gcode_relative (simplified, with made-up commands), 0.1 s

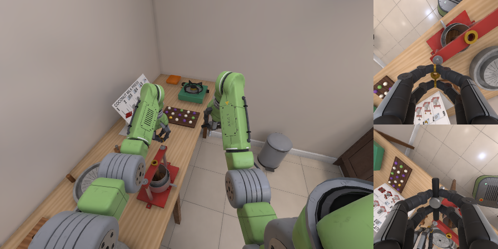R 592 -287 342, 31 1 -95, -95 -5 -31, 7, tips 18 -11 146, 18 12 146, -18 12 146, -18 -12 146. L 657 -55 253, 2 -1 -100, -30 95 -2, 0, tips 19 5 146, 18 -9 146, -18 -7 146, -18 7 146. Base. Camera 115 -25 849, 69 -21 -69, -29 -96 0

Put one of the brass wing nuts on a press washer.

T1 G91 G1 X0.0 Y0.0 Z0.0 A0.0 B0.0 C0.0 S0.0
T2 G91 G1 X-0.5 Y0.2 Z-0.2
